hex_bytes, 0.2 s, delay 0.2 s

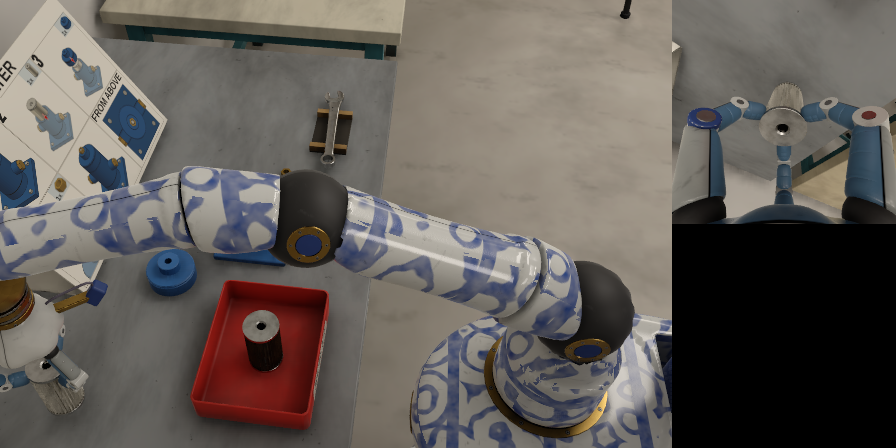R -363 751 397, -4 100 3, 0 3 -100, 43, tips 0 -30 138, 26 13 133, -25 14 133. Base. Camera 861, 0 76 65, 100 0 0

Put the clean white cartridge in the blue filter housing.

800800800800800800CDD800800800800800800800800800800800800
